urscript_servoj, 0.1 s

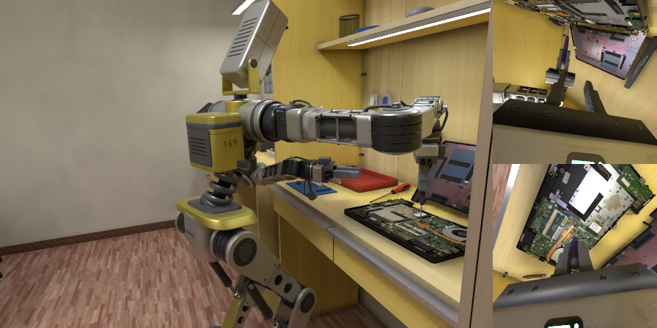R joints 93 98 -89 116 91 -94 78, 307 -451 125, 0 0 -100, 87 49 0, 13. L joints 33 -3 -89 109 -34 -42 61, 260 -273 140, 46 -89 0, 89 46 0, 36. Torso joints 309. Base. Camera -572 -837 399, 58 78 -22, 80 -60 -5
servoj([1.6227, 1.7125, -1.5476, 2.0219, 1.5960, -1.6436, 1.3659]) # right
rq_move(224) # right
servoj([0.5677, -0.0545, -1.5550, 1.8973, -0.5857, -0.7370, 1.0716]) # left
rq_move(172) # left
set_torso([0.309])
set_base([0.000, 0.000, 0.0000])

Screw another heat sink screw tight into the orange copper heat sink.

servoj([1.6165, 1.7121, -1.5550, 2.0207, 1.5917, -1.6315, 1.8979]) # right
rq_move(254) # right
servoj([0.5682, -0.0558, -1.5547, 1.8955, -0.5840, -0.7372, 1.0713]) # left
